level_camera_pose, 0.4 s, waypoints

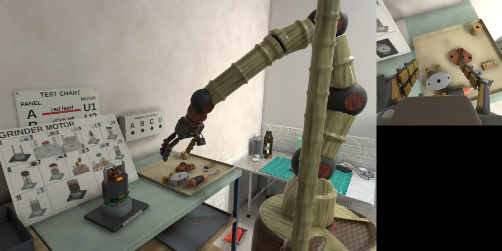R -48 317 892, -35 81 48, 82 1 58, 104. Camera 440, 0 22 97, 100 0 0
R488579473465581548582501558104

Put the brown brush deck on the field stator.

R498594494470580552587500549104
